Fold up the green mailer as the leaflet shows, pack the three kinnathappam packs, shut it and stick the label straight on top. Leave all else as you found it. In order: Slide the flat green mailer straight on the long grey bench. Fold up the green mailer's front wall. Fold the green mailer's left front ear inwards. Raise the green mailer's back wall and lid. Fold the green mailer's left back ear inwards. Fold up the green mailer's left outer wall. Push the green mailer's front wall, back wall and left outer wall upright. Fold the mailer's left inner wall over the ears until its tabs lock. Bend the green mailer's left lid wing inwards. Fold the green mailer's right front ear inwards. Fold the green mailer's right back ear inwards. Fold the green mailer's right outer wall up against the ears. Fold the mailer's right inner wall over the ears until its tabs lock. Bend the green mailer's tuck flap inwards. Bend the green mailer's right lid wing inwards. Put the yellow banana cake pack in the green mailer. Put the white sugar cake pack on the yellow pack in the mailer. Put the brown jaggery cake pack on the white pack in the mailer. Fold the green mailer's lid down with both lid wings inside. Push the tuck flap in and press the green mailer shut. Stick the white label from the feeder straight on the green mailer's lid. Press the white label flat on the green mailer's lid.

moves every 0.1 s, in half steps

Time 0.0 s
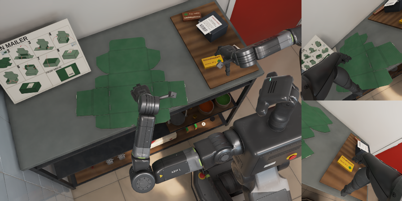C565 R575799434500600500467500594096t515488623i521606624m504606625r487607622l472604602e657754441 L485791384500600500533500406096t515512623i521394624m504394625r487393622l472396602e482792302

R502498499 L502498499
B499502499
B497508498
B494516496
L498498494 B491524495
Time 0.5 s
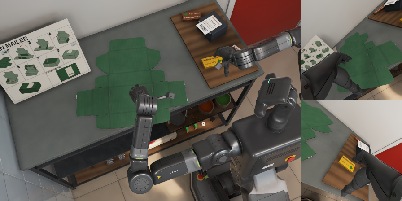C565 R573799433500600499467501594096t515488623i521606624m504606625r487607622l472604602e655754438 L483791383500600500533500405096t515512623i521394624m504394625r487393622l472396602e479792301

B488531493
B486538491
B484544489
B482550488
B481554487
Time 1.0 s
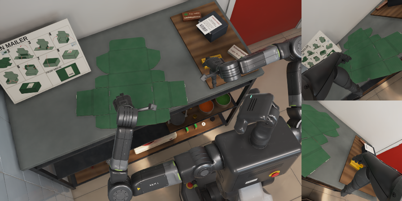C565 R556799417500600500471500596096t515488623i521606624m504606625r487607622l472604602e640754422 L464791371500600500529500404096t515512623i521394624m504394625r487393622l472396602e460792291

R501498498 B480557486
B478559486
B477561485
B478561485
B478561485
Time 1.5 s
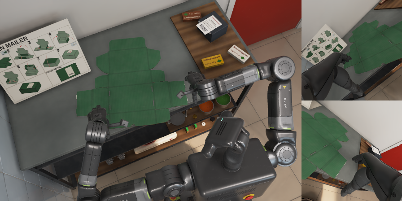C565 R534799398500600500477500597096t515488623i521606624m504606625r487607622l472604602e618754399 L439791357500600500523500403096t515512623i521394624m504394625r487393622l472396602e431792278

B478559486
B479556486
B481552487
B483549488
B484543490
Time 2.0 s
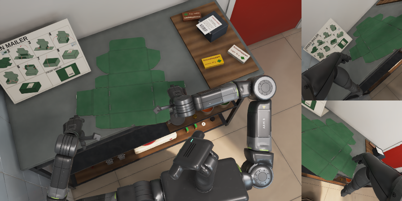C565 R513799383500600500481500598096t515488623i521606624m504606625r487607622l472604602e597754379 L416791347500600500519500402096t515512623i521394624m504394625r487393622l472396602e403792268

B486537491
B489530493
B492523495
B494515497
B497507498
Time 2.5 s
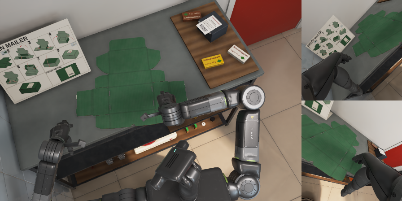C565 R503799376500600500483500599096t515488623i521606624m504606625r487607622l472604602e586754369 L406791342500600500516500401096t515512623i521394624m504394625r487393622l472396602e389792263

hold
hold
hold
hold
hold
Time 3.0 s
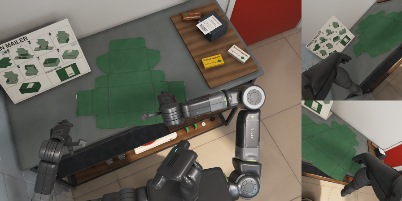C565 R503799376500600500484500599096t515488623i521606624m504606625r487607622l472604602e585754369 L406791342500600500516500401096t515512623i521394624m504394625r487393622l472396602e389792263

hold
hold
hold
hold
R501500496498500501500
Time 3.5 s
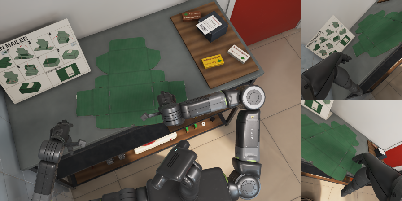C565 R503799376500600500484500599096t515488623i521606624m504606625r487607622l472604602e585754369 L406791342500600500516500401096t515512623i521394624m504394625r487393622l472396602e388792263

R498504492495500503500
R494508485487502507500e501504502
R492512479482504511500e502504501
R490514472476506512500e505506503
R486518464469506516500e503514505
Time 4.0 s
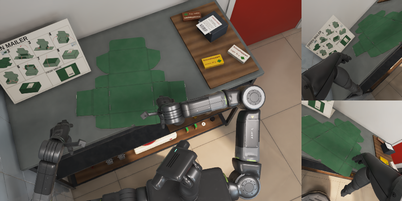C565 R500802371492599486486513598096t515488623i521606624m504606625r487607622l472604602e586756369 L406791342500600500516500401096t515512623i521394624m504394625r487393622l472396602e388792263

R481516459462508520500e506518507
R477516452456512522500e508522508
R475510445448516524500e506522509
R472504439443520525500e508524508
R469494438437524527500e512524507
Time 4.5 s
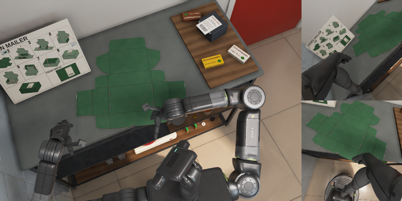C565 R493804357470581449492551586096t515488623i521606624m504606625r487607622l472604602e588761371 L406791342500600500516500401096t515512623i521394624m504394625r487393622l472396602e388792263

R466482434429528529500e513532509
R465470437423532529500e515534509
R462456444416536526500e515536509
R461440454409540524500e516532506
R463428470402544522500e519542508
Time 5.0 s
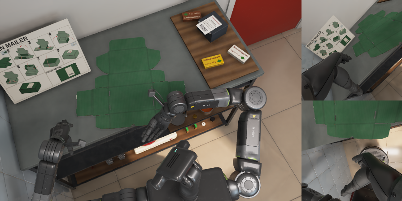C565 R482792342437524426495594535096t515488623i521606624m504606625r487607622l472604602e591768373 L406791342500600500516500401096t515512623i521394624m504394625r487393622l472396602e388792263

R464416491395548519500e520546507 L501498498
R468410513388550515500e520544505
R473410538383550512500e519542503
R478414564380550507500e517542502
R485424591375550504500e521548501
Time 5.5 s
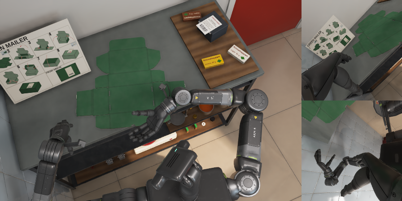C565 R473769352412461471481582446096t515488623i521606624m504606625r487607622l472604602e596778374 L406791342500600500516500401096t515512623i521394624m504394625r487393622l472396602e388792263

R493440614370550501500e520548499
R502464634366548500500e522550498
R511486650361550499500e520546497
R513510660363552499500e514538496
R514524656375554498500
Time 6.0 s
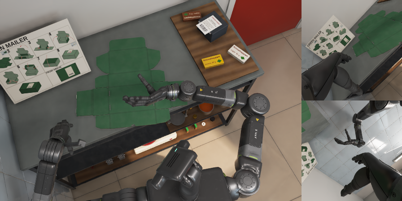C565 R474765391418479553447491416096t515488623i521606624m504606625r487607622l472604602e601789373 L406791342500600500516500401096t515512623i521394624m504394625r487393622l472396602e388792263

R511528638396554497500
R512526617416554495500
R514524602430554494500
R521524588440554493500
R528524573444554492500
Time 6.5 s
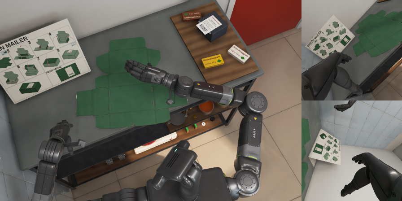C565 R478774419451530582418452469096t515488623i521606624m504606625r487607622l472604602e598786374 L406791342500600500516500401096t515512623i521394624m504394625r487393622l472396602e388792262

R535526561447554493500
R540530549449552495500
R545532538451552496500
R551534528450552497500e478476502
R555538521447552502500e480474501
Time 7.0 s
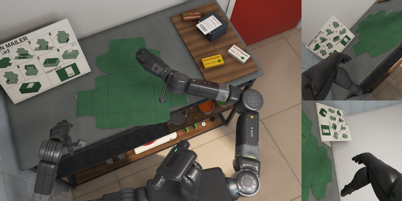C565 R489783430486564576415453523096t515488623i521606624m504606625r487607622l472604602e592781375 L406791342500600500516500401096t515512623i521394624m504394625r487393622l472396602e388792262

R559544513443552505500e484478500
R561550505440554508500e486488502
R561552496439556512500e488490501
R559552489440556514500e490492501
R556544483441556513500e492492500
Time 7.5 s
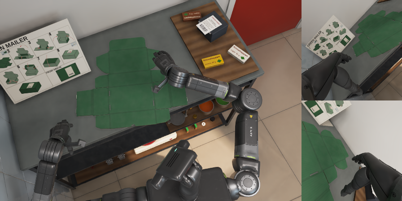C565 R505798429506595530446478581096t515488623i521606624m504606625r487607622l472604602e590778375 L406791342500600500516500401096t515512623i521394624m504394625r487393622l472396602e388792263

R550540477447552510500e492494500
R543534474453548508500e494494500
R537526474458542507500
R533520475464536505500
R527514478472530503500
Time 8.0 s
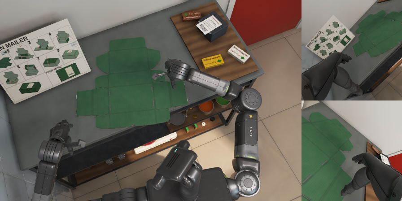C565 R514806421504600491480509598096t515488623i521606624m504606625r487607622l472604602e590777375 L406791342500600500516500401096t515512623i521394624m504394625r487393622l472396602e388792262

R520508482478524502500
R515506486485518500500
R510502489492510500500e498494501
R507500494496504499500
hold
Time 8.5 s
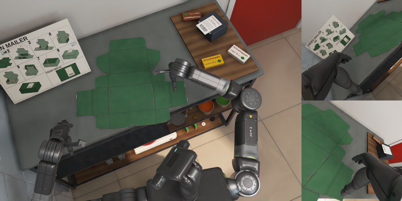C565 R517808419502598481491519598096t515488623i521606624m504606625r487607622l472604602e590777375 L406791342500600500516500401096t515512623i521394624m504394625r487393622l472396602e388793263

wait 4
R503496497
hold
hold
hold
R502506501t500504501i500497501m500496500r500496500l500497502 L506512538513502503500t500497501i500503501m500504500r500504500l500503502
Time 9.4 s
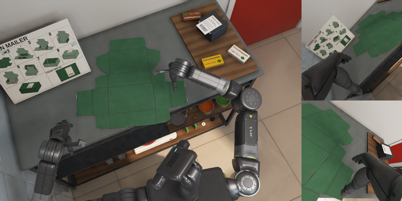C565 R517807418502598481491519598096t515488623i521606624m504606625r487607622l472604602e590777375 L406791342500600500516500401096t515512623i521394624m504394625r487393622l472396602e388792263

R502514506t500509501i500491501m500490500r500491500l500493504 L508526578528506503500t500491501i500509501m500509500r500510500l500507504
R502522508t500506501i500494501m500499500r500495500l500496502 L509536603535508505500t500495501i500505501m500501500r500506500l500504502
R502522508501500502500t500518503i500490502m500494500r500493500l500495502 L509538605535508505500t500481503i500509502m500506500r500506500l500504502
R502520506t500504500i500498500r500497500 L511536605528508505500t500497500i500502500
R503520505i500497500r500496500 L511536605519506501500t500498499i500503499r500504500l500501501
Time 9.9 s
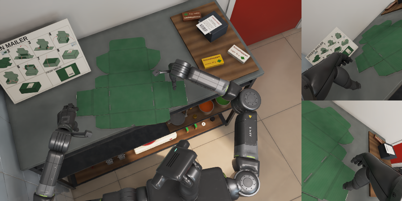C565 R517813420501598481491519598078t515503626i521594626m504597625r488597622l473593608e590780375 L407800369497597525510525404079t515498626i521405626m504403625r488403622l472404607e388791264

R503520505i500500499m500497500l500502499 L509534605500504500500i500500499m500503500
R503520505t500510500i500495500m500495500 L507532604484502500500t500496500i500501500m500503500
R502520506t500499500i500500499m500498500 L507530606471500499500t500501500i500501500m500502500e519384617
R502522506 L507530606464500497500t500501500
R501522504 L510530607462500496500
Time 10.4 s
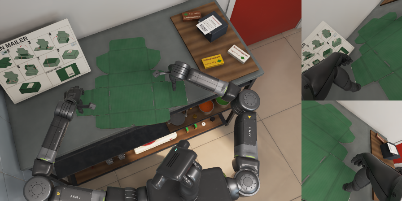C565 R517818422501598481491519598077t515502625i521593625m504593625r488595622l473593608e590783375 L408808391499600508509508401079t515500625i521406626m504406625r488405622l472404607e391766287

R501520504i500501500m500501500 L509532603462500498500
R501520504 L509542595467500498500
R501520504 L507552583473500499500
R502522501 L505564559485500498500
R502522499 L505568534494500500500
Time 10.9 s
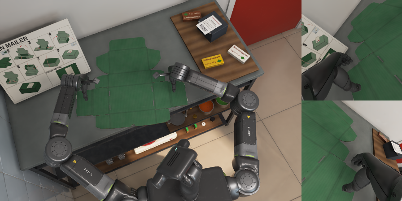C565 R517825424501598481491519598080t515499625i521594625m504594625r488595622l473593608e590786376 L410822413502598481508481402079t515500624i521406625m504406625r488405622l472404607e405761319

R502524499 L501556512
R501522498 L502536501
R501514498 L501516498
R503510497 Li500499500m500499500
R502510499 L501510498
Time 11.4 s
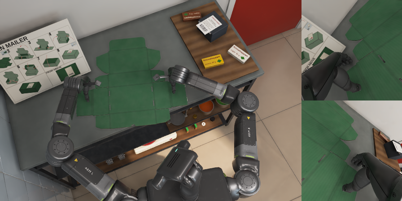C565 R516827424501598483491517598080t515499625i521594625m504594625r488595622l473593608e590788376 L410827414501598483508483402079t515500624i521407625m504407625r488405622l472404607e406764322

hold
Lm500498501
Rm500501501 Li500498500
hold
R502506493e502496499 L502506491i501497500
R504504484m500502501 L504504482m500497501
R504500476 L504500470496498499500
